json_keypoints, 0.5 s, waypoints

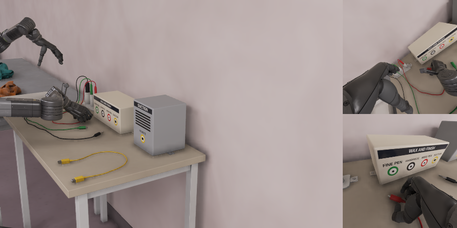R 594 -57 7, 36 35 -87, 70 -72 0, 19, tips 17 22 107, 17 69 108, 6 44 74, -10 41 66, -22 39 60. L 473 76 308, 0 0 -100, -100 0 0, 96, tips 15 12 123, 21 -106 124, 4 -106 125, -13 -107 122, -28 -104 102. Base. Camera -140 -2013 702, 53 79 -31, 83 -55 2
{"right": {"points": [551.3, -98.9, 110.5, 580.6, -43.2, 6.5, 607.9, -71.1, 6.5], "thumb": [16.9, 22.4, 106.8], "index": [17.2, 69.4, 108.0], "middle": [6.1, 43.5, 74.5], "ring": [-9.6, 40.5, 66.1], "little": [-21.6, 39.0, 59.8]}, "left": {"points": [473.0, 75.5, 427.7, 414.7, 75.5, 307.8, 530.7, 75.6, 307.5], "thumb": [15.1, 12.0, 123.1], "index": [21.1, -105.6, 124.2], "middle": [4.0, -106.2, 125.3], "ring": [-12.5, -106.9, 121.5], "little": [-28.1, -104.4, 102.2]}, "base": [0.0, 0.0, 0.000]}

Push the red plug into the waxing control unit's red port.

{"right": {"points": [553.9, -96.8, 101.2, 586.4, -44.4, -2.9, 607.0, -65.5, -2.8], "thumb": [17.9, 28.2, 106.8], "index": [18.4, 60.2, 108.1], "middle": [6.3, 43.5, 75.0], "ring": [-9.7, 40.8, 66.2], "little": [-21.4, 39.1, 59.8]}, "left": {"points": [472.6, 75.3, 427.8, 414.4, 75.4, 308.0, 530.4, 75.4, 307.7]}, "base": [0.0, -0.1, 0.000]}
